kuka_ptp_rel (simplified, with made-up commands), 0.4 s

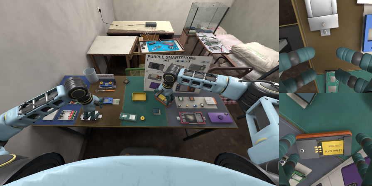R joints 75 43 -92 101 75 -80 20, 464 -159 56, 2 -1 -100, 76 65 1, 91, tips 18 -53 131, 19 54 131, -19 54 131, -19 -54 131. L joints 28 66 -41 133 67 -96 -134, 347 243 90, 0 0 -100, 99 -16 0, 26, tips 19 21 109, 19 -21 109, -19 -21 109, -19 21 109. Torso joints 678. Base. Head 0 55. Camera 125 0 594, 57 0 -82, 0 -100 0

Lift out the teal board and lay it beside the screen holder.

R: PTP_REL {A1 -0.84, A2 -4.81, A3 -0.12, A4 3.51, A5 -1.07, A6 -1.58, A7 20.10}
R: GRIP(52.4)
R: SET_thumb({thumb_x 0.0, thumb_y 21.2, thumb_z -17.1})
R: SET_index({index_x 0.0, index_y -15.7, index_z -12.6})
R: SET_middle({middle_x 0.0, middle_y -16.5, middle_z -13.7})
R: SET_ring({ring_x 0.0, ring_y 17.9, ring_z -14.8})
L: PTP_REL {A1 0.04, A2 -0.01, A3 0.02, A4 0.01, A5 0.04, A6 -0.05, A7 0.02}
L: GRIP(25.9)
